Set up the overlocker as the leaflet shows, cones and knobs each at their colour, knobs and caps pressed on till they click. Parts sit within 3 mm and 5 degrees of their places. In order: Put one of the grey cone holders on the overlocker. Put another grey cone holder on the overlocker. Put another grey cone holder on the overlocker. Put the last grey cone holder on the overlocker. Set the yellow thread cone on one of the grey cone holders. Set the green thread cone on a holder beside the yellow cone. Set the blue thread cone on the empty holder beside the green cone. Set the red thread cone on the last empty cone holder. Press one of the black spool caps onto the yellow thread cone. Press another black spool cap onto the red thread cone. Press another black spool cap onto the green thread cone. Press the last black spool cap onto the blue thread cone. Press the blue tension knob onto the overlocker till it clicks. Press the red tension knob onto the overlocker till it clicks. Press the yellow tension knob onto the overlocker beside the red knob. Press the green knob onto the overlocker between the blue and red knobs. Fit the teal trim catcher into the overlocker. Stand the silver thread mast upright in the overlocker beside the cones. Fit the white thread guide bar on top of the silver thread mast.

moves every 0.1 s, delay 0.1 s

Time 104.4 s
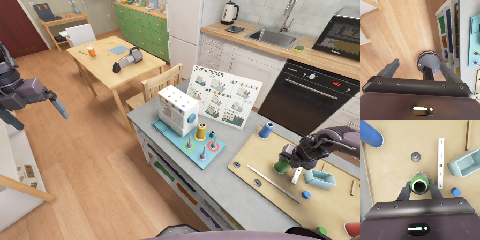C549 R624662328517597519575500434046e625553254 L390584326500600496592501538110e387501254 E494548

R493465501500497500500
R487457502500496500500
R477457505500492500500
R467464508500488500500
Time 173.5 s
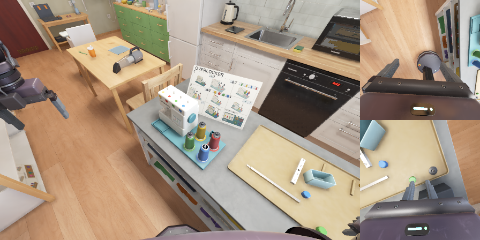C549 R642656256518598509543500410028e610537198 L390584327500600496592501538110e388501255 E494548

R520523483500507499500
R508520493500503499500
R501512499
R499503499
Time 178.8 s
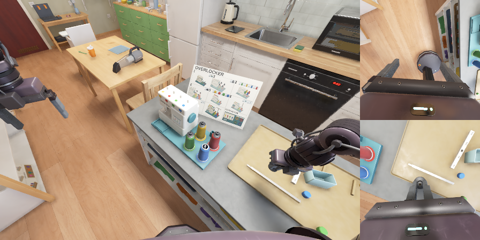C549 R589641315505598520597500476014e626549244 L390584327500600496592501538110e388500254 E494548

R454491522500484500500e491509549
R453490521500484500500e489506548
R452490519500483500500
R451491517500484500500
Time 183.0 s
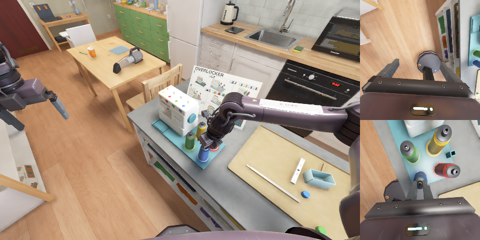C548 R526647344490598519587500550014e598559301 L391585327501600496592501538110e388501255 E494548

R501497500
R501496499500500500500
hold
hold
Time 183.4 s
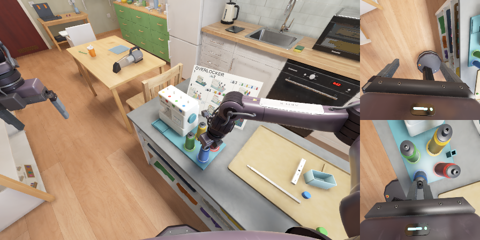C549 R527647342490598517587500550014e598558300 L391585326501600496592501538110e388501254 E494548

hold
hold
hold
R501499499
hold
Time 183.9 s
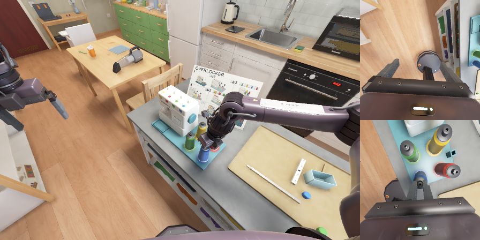C549 R527647342490598518587500550014e598558300 L391585326500600496592501538110e388501253 E494548

hold
hold
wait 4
R501499499500500500511
hold
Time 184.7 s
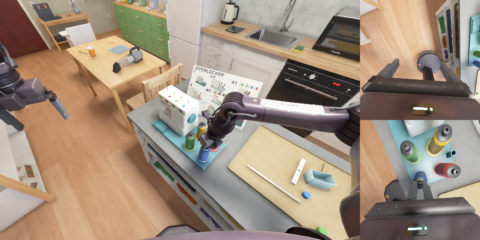C549 R527647342489598518587501550014e599558300 L391585326501600496592501538110e388501253 E494548

hold
hold
hold
hold
R500497499
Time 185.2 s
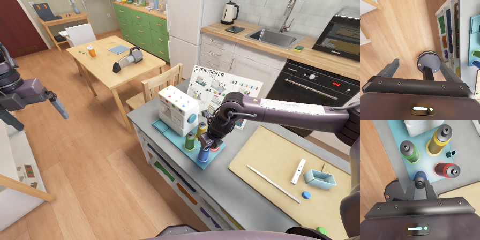C549 R527647342489598518587500550025e598558300 L391585326501600496592501538110e388501254 E494548

R500486499
R505475499501501500515
R521476499502507501500
R537485498502513501500
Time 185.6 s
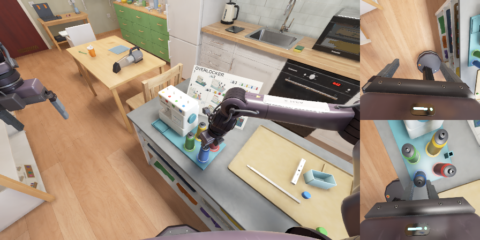C549 R527641342490598519587500549039e600556299 L391585326501600496592501538110e388501253 E494548

R548496498502516501500
R554505499503517501500
R554509499503518501500
R554509497503518501500
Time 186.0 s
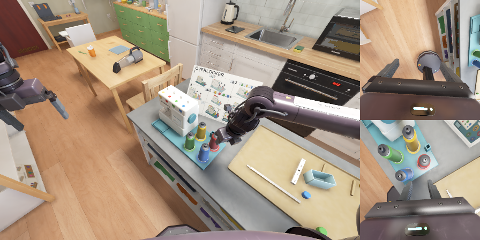C549 R547638342493597524596500528040e612555286 L391585326501600496592501538110e388501254 E494548

R553508495504518500500
R552508493504518500500
R552509490503519500500
R551509487503519500500
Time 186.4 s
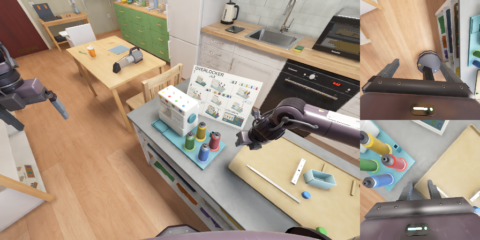C549 R570643340500595530600500500040e621555269 L390585326501600496592501538110e388501254 E494548

R549508484504518499500
R548508481504518499500
R547508478504518499500
R546509475503519499500
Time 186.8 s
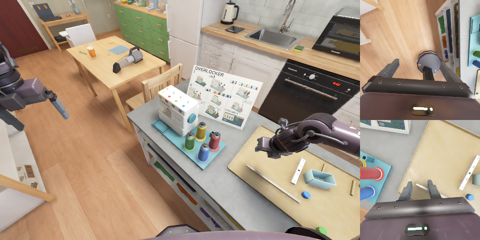C549 R593647334510594534596500472040e625552253 L390585326500600496592501538110e387501254 E494548

R543509471503519499500e502494469
R542508467503518498500e501495468
R541507465503518498500e499494469
R540509462503518498500
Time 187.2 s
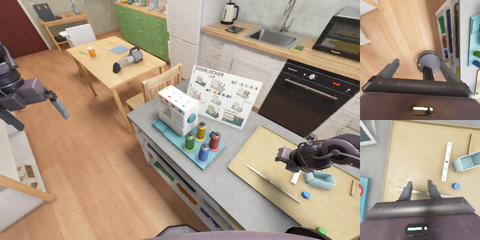C549 R612651321521592534584501445040e626549238 L390585326500600496592501538110e387501254 E494548

R539509462503518497500
R538511463502517497500
R535518466502516498500
R529524472501513498500e500501500
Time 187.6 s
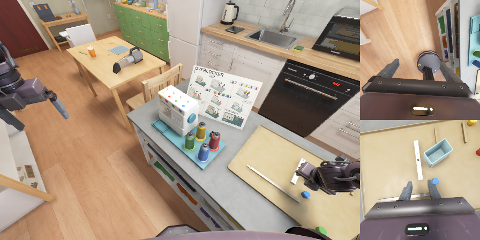C549 R630655305534589530566500425040e624545227 L390585327500600496592501538110e388501255 E494548

R517525483501508498500e502505509
R506520493e503506513
R501511497500501500500
hold
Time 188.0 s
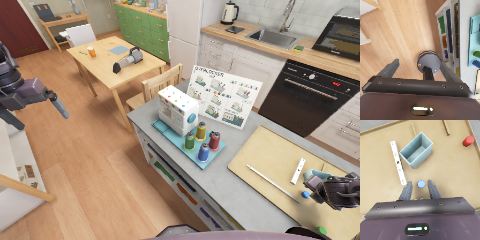C549 R639666297539588526555500417040e625546229 L390584327500600496592501538110e387501255 E494548

hold
hold
hold
R499499500
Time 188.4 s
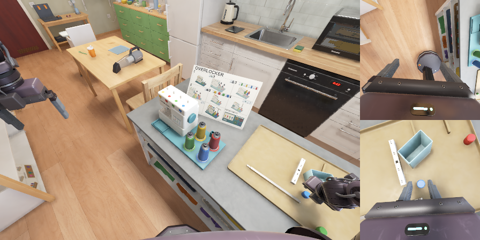C549 R639666297539588526555500416040e625546230 L390584327500600496592501538110e388501255 E494548

R498499500
hold
hold
R499500499
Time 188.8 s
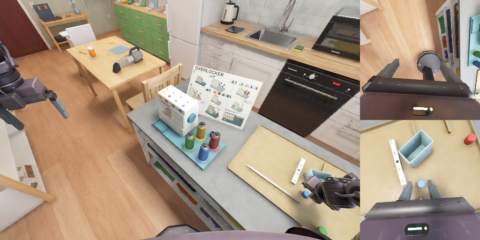C549 R638666297539588526555500416040e625546230 L390584327500600496592501538110e388501255 E494548

R500506498
R500513497
R500518498
R500520498
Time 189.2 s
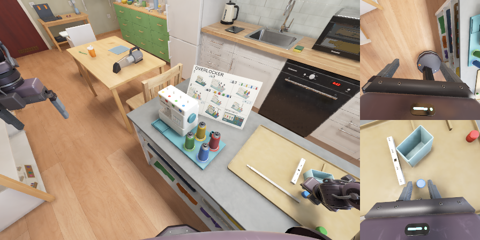C549 R638670297539588526555500416040e625547233 L390584327500600496592501538110e388501255 E494548

R500516498
R500511498
R499505498
hold
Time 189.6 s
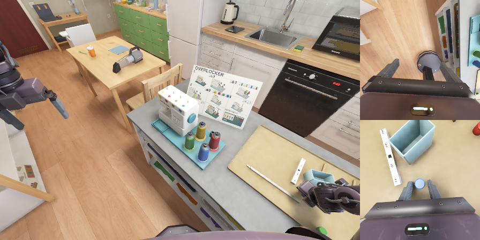C549 R639677296539588526555500416040e626550239 L390584327500600496592501538110e388501254 E494548

R499499499
R500499499500500500460
hold
hold
hold
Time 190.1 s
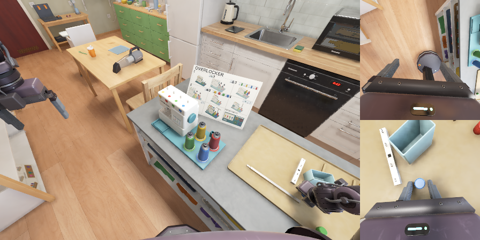C549 R638677296539588526555500416035e626550240 L390584327500600496592501538110e388501254 E494548

hold
hold
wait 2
R498488500500499500500
R495476502500498500500
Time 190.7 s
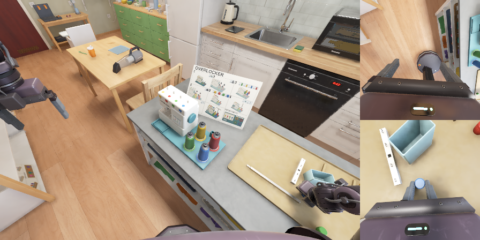C549 R638677296539588526555500417027e626550240 L390584327500600496592501538110e388501254 E494548

R486466508500496500500
R476462516500493500500
R467466523500490499500
R462474528500487499500
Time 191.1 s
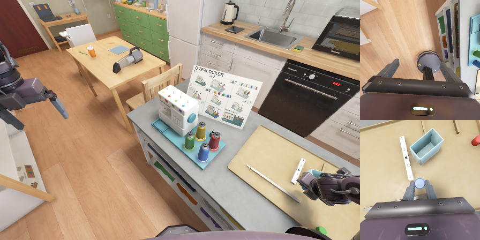C549 R631662302537588529562500421027e625546231 L390584327500600496592501538110e388501255 E494548

R459480530500486500500
R457482530500486500500
R457482530500486500500
R457482530500486500500
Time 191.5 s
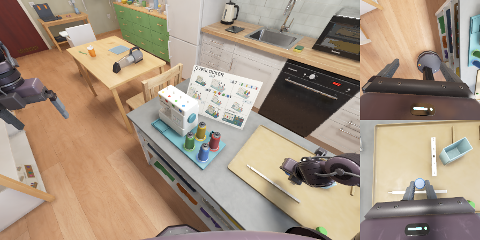C549 R612653315530588536577500437027e626547235 L390584327500600496592501538110e388501254 E494548

R457482529500486500500
R457482529500487500500
R456482530500487501500
R457483530500486500500
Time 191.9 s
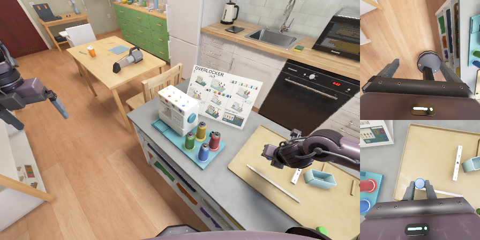C549 R594645329522588542589500454027e626551247 L390584327500600496592501538110e388501254 E494548

R457482529500486500500
R456482529500486500500e489504541
R457482529500486500500e488502541
R457482529500486500500e485499541
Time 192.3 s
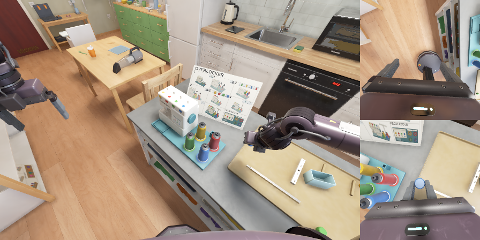C549 R574639343512588545597500475027e623555264 L390585326500600496592501538110e388501254 E494548

R457482529501486500500e483500538
R457482528501486500500
R457482528500486500500
R457481529500486500500
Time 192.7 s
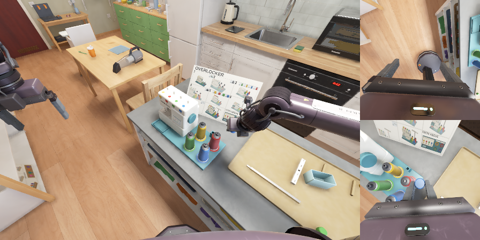C549 R555631356502588547600500496027e616554280 L390585326500600496592501538110e388501254 E494548

R457482528500486500500
R457481528501486501500
R457482528501486501500
R457482528501486500500
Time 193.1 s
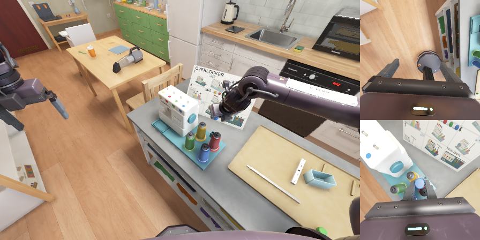C549 R536623369492588546598500518027e605553294 L391585326500600496592501538110e388501253 E494548

R458482528500486500500e465489527
R458482528500487500500e462489526
R460484527501487500500
R463489524501488500500
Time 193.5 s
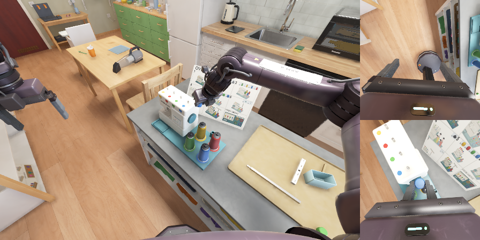C549 R517615383482589543592500538027e590549306 L391584326500600496592501538110e388500253 E494548

R473497517501491501500
R483503510500494501500
R493504504500497500500
hold
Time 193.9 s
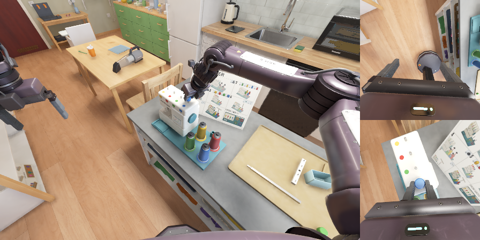C549 R506614390477588540587500549027e579548311 L391584326501600496592501538110e388500253 E494548

hold
hold
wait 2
R502500499
R503500498
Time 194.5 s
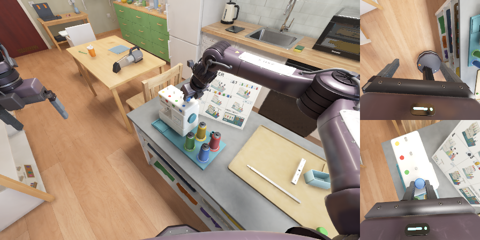C549 R506615390477588541587500550027e578548312 L391584326501600496592501538110e388500253 E494548

hold
hold
R501499499
hold
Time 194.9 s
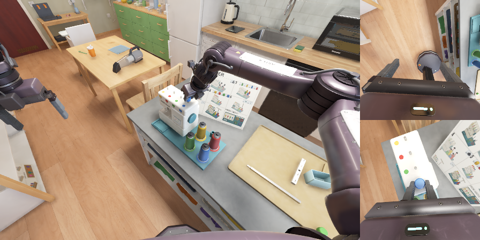C549 R507615390477588541587500550027e578548312 L391584326501600496592501538110e388500253 E494548

R501500499
R502501499
R503503499
R503503499
R502503499
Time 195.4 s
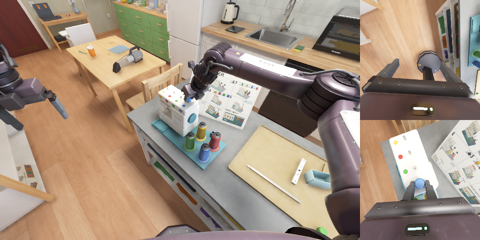C549 R507616390477588541587500550027e578549312 L391584326501600496592501538110e388500253 E494548

R501503499
R501503499
R501503499
R501503498
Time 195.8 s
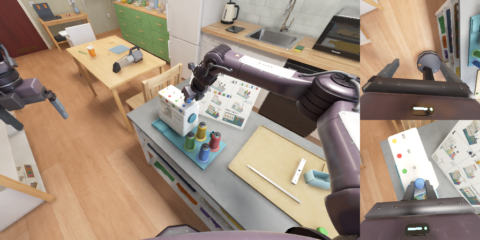C549 R507618390477588541587500550027e578550312 L391584326501600496592501538110e388500253 E494548

hold
hold
hold
R501503499
R501507499
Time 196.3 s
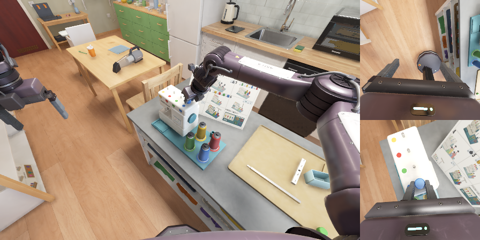C549 R507619390477588541587500550027e578550312 L391584326501600496592501538110e388500253 E494548

R501509499
R501511499
hold
R501510499
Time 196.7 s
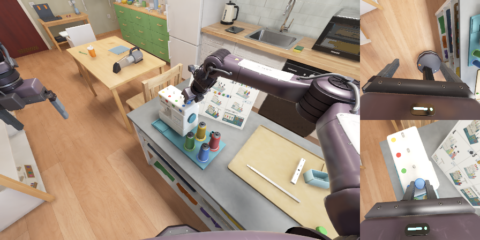C549 R507620391476588542587500549027e578551313 L391584326501600496592501538110e388501254 E494548

R501503499
R501497499
R501496499
hold
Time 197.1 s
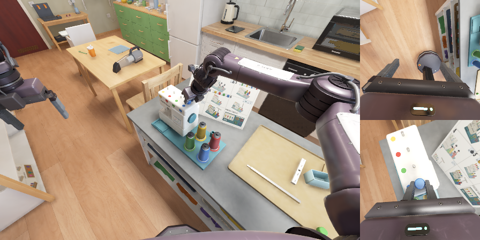C549 R507620390477589540587500550027e578551312 L391584326501600496592501538110e388500254 E494548

hold
hold
hold
R501499498500500500500
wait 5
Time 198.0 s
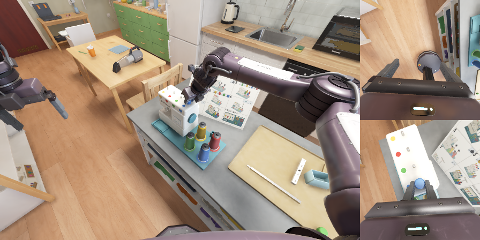C549 R507620390477589540587500550027e578551312 L391584326501600496592501538110e388500253 E494548

hold
hold
R501499499500500500513
hold
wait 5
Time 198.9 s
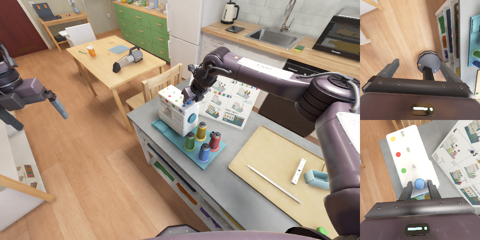C549 R507620390477589540587500550040e578551312 L391584326501600496592501538110e388500253 E494548

R501492498
R501479498501500500500
R511475496501503501500
R527479491500509501500
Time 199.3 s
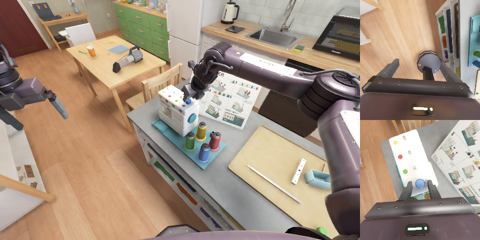C549 R508614390477588541587500549040e578549312 L391584326501600496592501538110e388500253 E494548

R541490487500514500500
R549502485500516500500
R552510484500517500500
R552511483500518500500
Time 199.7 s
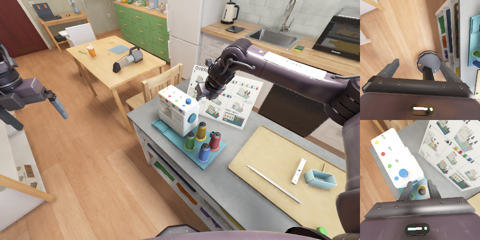C549 R526612385486588545596500529040e590548306 L391584326501600496592501538110e388500253 E494548

R551511483499518500500
R551511483499517500500
R551511483500517500500
R552512482500518500500e522500479
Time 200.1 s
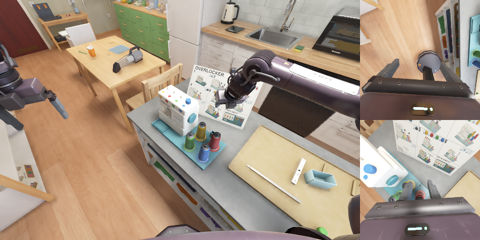C549 R548617377499588547600500502040e603551296 L391584326501600496592501538110e388500253 E494548

R551511482500518500500e520501479
R550511481500518500500e518503479
R550512480500518500500
R550510479500517499500
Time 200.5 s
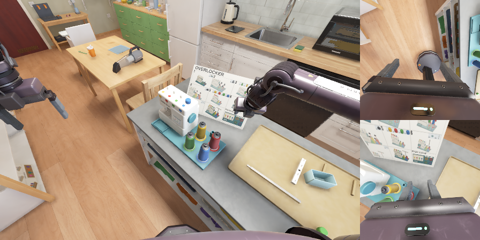C549 R571622369511588546597501475040e612551285 L390584326501600496592501538110e388500254 E494548

R549511478499517499500
R549511477499518500500
R548511476500518500500
R548511474500518500500
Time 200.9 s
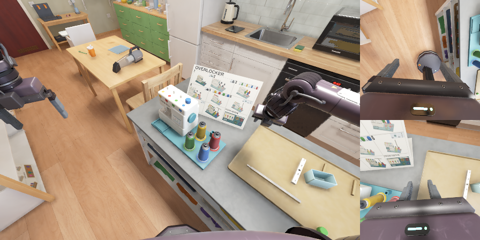C549 R593627360524588540586500449040e619552274 L390584326500600496592501538110e388500254 E494548

R547512473500518500500
R546511473500518500500
R545511472500518500500
R545511471500518499500
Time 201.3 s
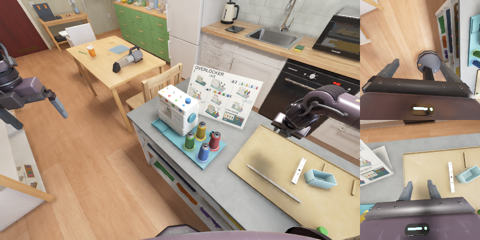C549 R614632348533589532569500428040e623553263 L390584326500600496592501538110e388500254 E494548

R544511470500518499500
R543510468500518500500
R542511467500518500500
R541511466500518500500
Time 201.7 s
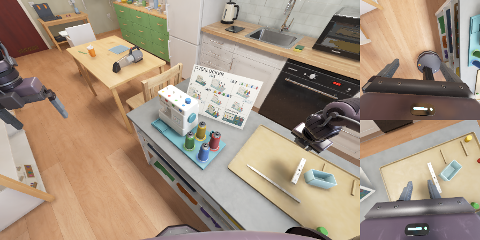C549 R633637335541588522546500411040e625552253 L390584326500600496592501538110e388500254 E494548

R540511465500518500500
R540511464500517500500
R539510463500517500500
R538510462500518499500
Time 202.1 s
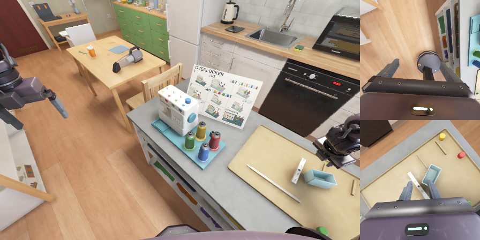C549 R652643320545589510521500402040e626550246 L390584326500600496592501538110e388500254 E494548

R537510463500518499500
R537510462500517500500
R536510463500517500500
R536511462500517500500
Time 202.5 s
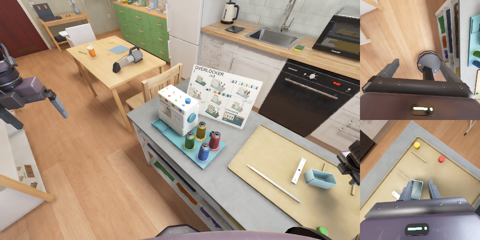C549 R669648303547588497493500400040e626549242 L390584327500600496592501538110e388500254 E494548

R537511462500517500500
R536511462500518500500
R533516466500517500500
R529524469500514500500
